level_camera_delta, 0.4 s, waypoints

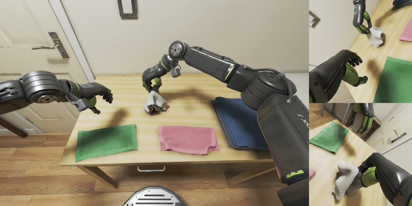R -16 423 444, -3 100 0, -100 -3 2, 4, tips 15 28 124, 21 48 125, 3 48 125, -13 47 122, -28 49 109. L -207 399 333, 0 100 8, -51 7 -86, 48, tips 15 -15 124, 21 -78 125, 4 -78 125, -13 -79 122, -27 -81 109. Base. Head 0 49. Camera 1345, 0 75 66, 100 0 0

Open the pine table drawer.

R510455497500500499496t504535486i497480490m502489494r500500500l500500500 L500500500t500500500i500500500m500500500r500500500l500501500 B500500500 E500500
